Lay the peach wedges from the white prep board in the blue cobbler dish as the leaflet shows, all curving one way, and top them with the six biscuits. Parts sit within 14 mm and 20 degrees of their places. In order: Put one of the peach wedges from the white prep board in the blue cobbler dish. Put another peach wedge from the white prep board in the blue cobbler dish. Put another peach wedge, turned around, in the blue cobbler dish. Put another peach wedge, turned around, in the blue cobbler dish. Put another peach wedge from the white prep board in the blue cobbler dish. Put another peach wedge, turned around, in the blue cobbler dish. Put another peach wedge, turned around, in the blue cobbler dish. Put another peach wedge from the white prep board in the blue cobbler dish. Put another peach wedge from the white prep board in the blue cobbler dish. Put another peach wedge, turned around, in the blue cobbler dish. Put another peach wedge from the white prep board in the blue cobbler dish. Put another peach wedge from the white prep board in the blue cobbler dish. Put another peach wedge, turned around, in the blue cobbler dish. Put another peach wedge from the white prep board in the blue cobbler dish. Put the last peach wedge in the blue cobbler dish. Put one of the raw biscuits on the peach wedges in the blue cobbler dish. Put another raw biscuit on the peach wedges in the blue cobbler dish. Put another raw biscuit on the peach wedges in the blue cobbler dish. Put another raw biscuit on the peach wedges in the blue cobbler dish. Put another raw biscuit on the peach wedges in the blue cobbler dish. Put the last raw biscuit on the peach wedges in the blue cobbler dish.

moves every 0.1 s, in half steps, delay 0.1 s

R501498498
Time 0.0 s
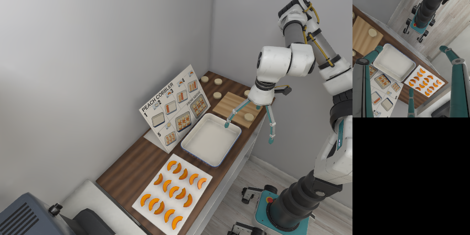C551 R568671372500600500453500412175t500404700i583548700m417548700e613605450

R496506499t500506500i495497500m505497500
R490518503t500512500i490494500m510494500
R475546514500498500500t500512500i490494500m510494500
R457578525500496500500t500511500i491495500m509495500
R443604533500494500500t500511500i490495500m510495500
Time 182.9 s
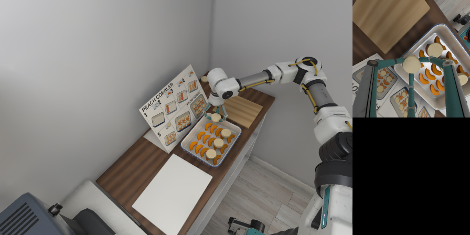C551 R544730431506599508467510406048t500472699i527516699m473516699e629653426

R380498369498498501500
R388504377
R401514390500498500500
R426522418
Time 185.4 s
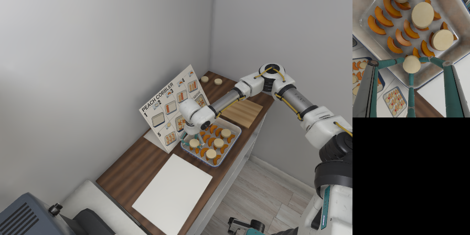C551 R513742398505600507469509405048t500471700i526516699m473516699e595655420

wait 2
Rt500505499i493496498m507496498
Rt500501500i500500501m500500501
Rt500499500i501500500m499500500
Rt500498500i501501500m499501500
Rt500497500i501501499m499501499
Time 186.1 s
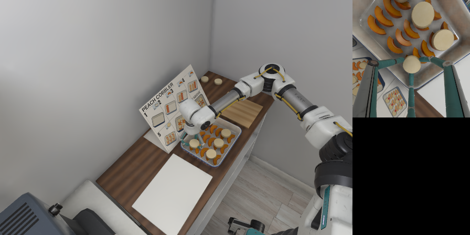C551 R513742398505600507469509405050t500471700i528517700m472517700e595655420

Rt500497500i502501500m498501500
Rt500493500i505502500m495503500
Ri504501500m497502500
Rm498501500
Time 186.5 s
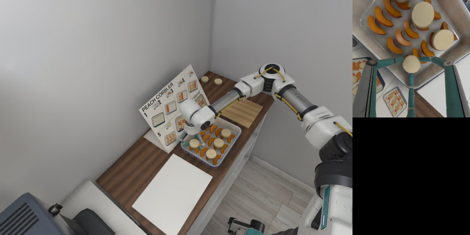C551 R513742398505600507469509405057t500466700i530518699m469518699e595655420

hold
R501492498
R501482498
R501462498
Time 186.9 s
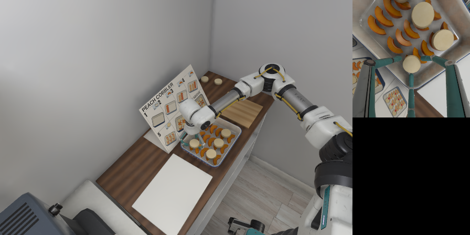C551 R513742398505600507469509405063t500462700i533519699m467519699e595655420

R501438498
R501428496499500502500
R501434498
R501454498
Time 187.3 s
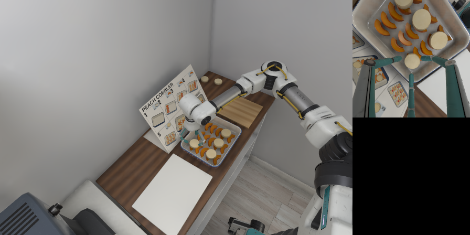C551 R513733398504600507469508405063t500462700i533519699m467519699e596653420

R501474498498500501500
hold
hold
hold
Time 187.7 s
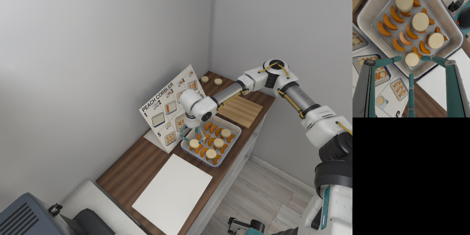C551 R513729397504600506469507405063t500462700i533519699m467519699e597651421

R499496498
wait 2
R501494498e502500501
Re503508503
Re501516504
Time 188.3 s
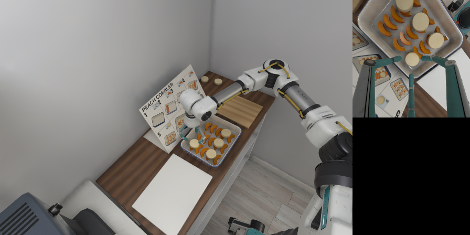C551 R513729398504600506469507405063t500462700i533519699m467519699e597651421

Re502526506
Re500530506
Re498534507
Re498534507
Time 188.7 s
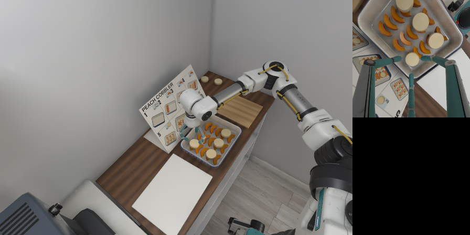C551 R513729398504600506469507405063t500462700i533519699m467519699e597653421

R501498496e498532507
R501498498e497526505
Re499520504
hold
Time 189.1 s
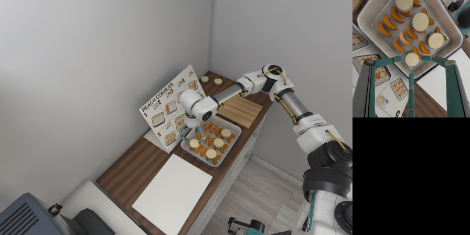C551 R513729397504600506469507405063t500462700i533519699m467519699e597658422

hold
hold
hold
B500500501
B499493509
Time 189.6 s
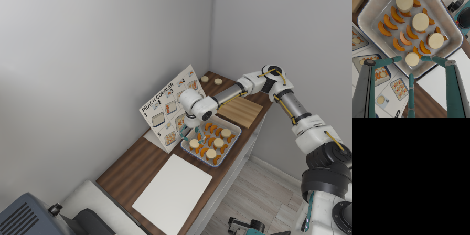C551 R513729398504600506469507405063t500462700i533519699m467519699e597659422

B498479525
B497464543
B496453555
B495449560
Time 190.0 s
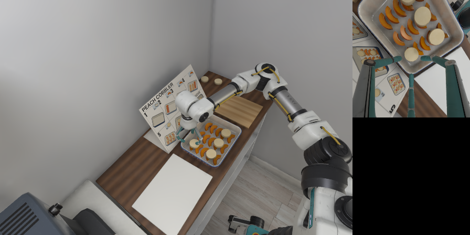C551 R508728395504600507475508403063t500462700i533519699m467519699e592660428

B496452557
B497461547
B498476531
B499492513
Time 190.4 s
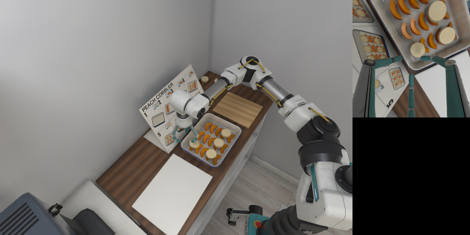C551 R502729398502600506493506400063t500462700i533519699m467519699e578660441

hold
hold
hold
hold
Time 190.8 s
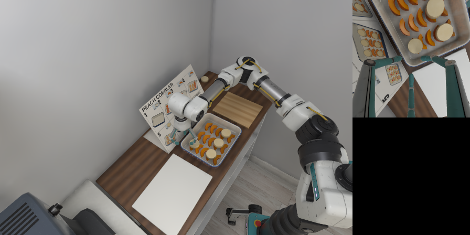C551 R500728394502600507494508400063t500462700i533519699m467519699e574659440

hold
hold
hold
hold
